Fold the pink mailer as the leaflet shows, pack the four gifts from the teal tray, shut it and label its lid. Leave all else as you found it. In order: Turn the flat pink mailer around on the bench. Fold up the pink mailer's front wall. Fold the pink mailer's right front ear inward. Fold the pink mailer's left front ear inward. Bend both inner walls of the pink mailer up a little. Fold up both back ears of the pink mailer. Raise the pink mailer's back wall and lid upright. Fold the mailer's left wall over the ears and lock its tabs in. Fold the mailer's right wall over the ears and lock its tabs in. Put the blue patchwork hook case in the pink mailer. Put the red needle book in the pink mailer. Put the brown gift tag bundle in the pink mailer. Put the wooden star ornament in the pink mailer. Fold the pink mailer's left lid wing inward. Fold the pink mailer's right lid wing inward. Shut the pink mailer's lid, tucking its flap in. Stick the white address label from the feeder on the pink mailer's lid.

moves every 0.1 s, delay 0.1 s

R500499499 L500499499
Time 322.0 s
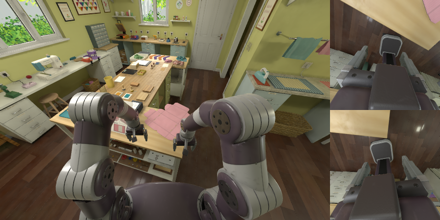C543 R524657330500600500600500499094e535543290 L454661349500600501600500499094e451550304

R500502499 L500502499
R500509499e500509501 L500509499e500509500
R500517499e500518500 L500517499e500518500
R500522499e500522500 L500522499e500522501
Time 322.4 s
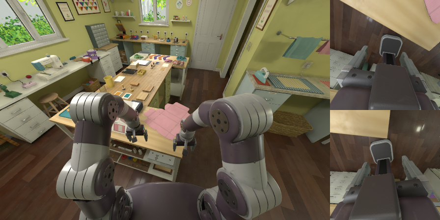C543 R524658330500600500600500499094e534542291 L454661349500600501600500499094e451549305

R501524499e499523503 L500524499e500523502
R501522498e500522502 L501522499e500522501
R500517499e501519498 L501517499e500519498
R500511499e501516495 L500511498e500515496
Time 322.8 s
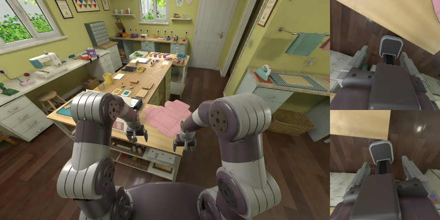C544 R524659329500600499600500499094e534542292 L454662349500600501600500499094e451549305

hold
L500499499
hold
hold
